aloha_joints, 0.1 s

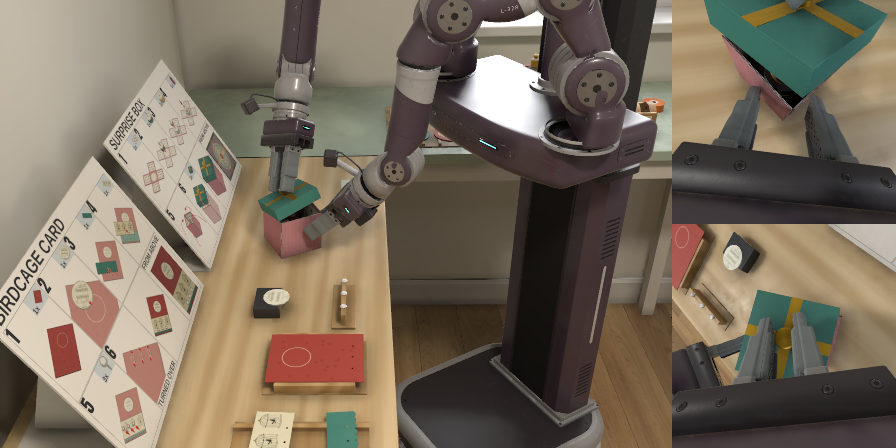R joints 8 36 11 123 112 32 46, 463 -135 930, 40 44 -80, 35 -89 -31, 20. L joints -30 23 67 83 155 39 4, 414 -85 857, 45 -57 -69, -79 -62 0, 47. Torso joints 739. Base. Camera 947 994 1592, -40 -75 -52, -88 48 -3
[-0.525, 0.398, 1.166, 1.442, 2.707, 0.687, 0.073, 0.50, 0.138, 0.635, 0.199, 2.141, 1.962, 0.556, 0.806, 0.21, 0.739, 0.000, 0.000, 0.000]

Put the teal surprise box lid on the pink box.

[-0.525, 0.397, 1.166, 1.442, 2.707, 0.688, 0.073, 0.50, 0.099, 0.587, 0.271, 2.154, 2.156, 0.557, 0.616, 0.00, 0.739, 0.000, 0.000, 0.000]
